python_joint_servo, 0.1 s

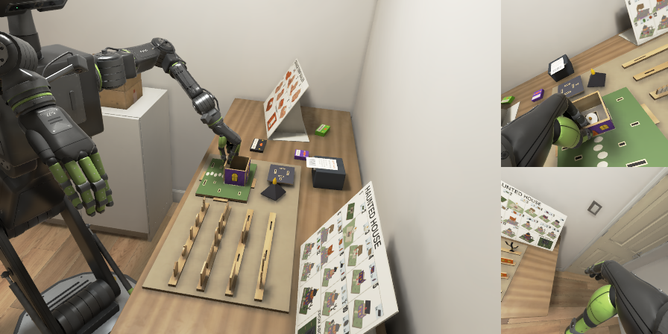R joints 101 45 -65 95 -108 97 -136, 534 -227 428, 0 0 -100, 100 0 0, 96, tips 15 -12 123, 21 106 124, 4 106 125, -13 107 122, -28 104 102. L joints 96 109 -122 123 43 -43 72, 327 472 88, 6 -18 -98, -84 -55 5, 0, tips 14 -37 125, 17 -51 126, 6 -44 68, -10 -41 61, -22 -40 55. Torso joints 455. Base. Camera 1039 -524 806, -45 73 -52, 83 56 7
right.servo_j([1.759, 0.791, -1.126, 1.653, -1.878, 1.699, -2.371])
right.gripper.move(0.096)
right.move_thumb(0.015, -0.012, 0.123)
right.move_index(0.021, 0.106, 0.124)
right.move_middle(0.004, 0.106, 0.125)
right.move_ring(-0.013, 0.107, 0.122)
right.move_little(-0.028, 0.104, 0.102)
left.servo_j([1.669, 1.901, -2.131, 2.145, 0.746, -0.754, 1.262])
left.gripper.move(0.000)
left.move_thumb(0.014, -0.037, 0.125)
left.move_index(0.017, -0.051, 0.126)
left.move_middle(0.006, -0.044, 0.068)
left.move_ring(-0.010, -0.041, 0.061)
left.move_little(-0.022, -0.040, 0.055)
torso.move(0.455)
base.move(0.000, 0.000, 0.000)

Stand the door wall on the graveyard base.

right.servo_j([1.759, 0.792, -1.126, 1.654, -1.878, 1.700, -2.371])
left.servo_j([1.669, 1.896, -2.143, 2.140, 0.732, -0.745, 1.275])
left.gripper.move(0.001)
left.move_thumb(0.016, -0.046, 0.122)
left.move_index(0.017, -0.048, 0.124)
left.move_middle(0.006, -0.044, 0.069)
